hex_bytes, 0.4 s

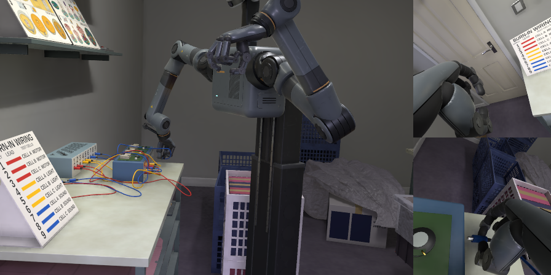R -205 457 2119, -19 98 -3, 47 12 87, 0, tips 16 35 108, 25 56 109, 6 45 63, -14 43 56. L 46 10 1079, -19 98 -7, 92 20 35, 10, tips 18 -28 107, 26 -65 109, 6 -44 75, -13 -40 67. Base. Camera 1307, 1 16 99, 100 -4 0

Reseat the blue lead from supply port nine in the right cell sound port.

8847C18207C67B281DFFF800800800800800800800800800800800800800800800800800800E48800800800800800800800800800800800800800800800
